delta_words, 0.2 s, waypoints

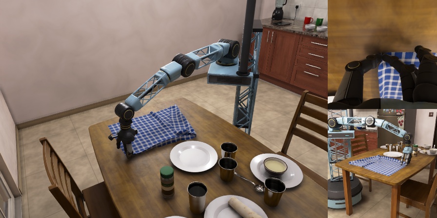R -260 936 1124, -5 100 -5, -42 2 91, 0, tips 0 -13 174, 30 95 176, 0 9 176, -30 95 176. Camera 968, -2 50 87, 100 5 0

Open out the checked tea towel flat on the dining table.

R left 1 down 4 away 3 tipaway 0t500511495i500500500m500483492r500500500
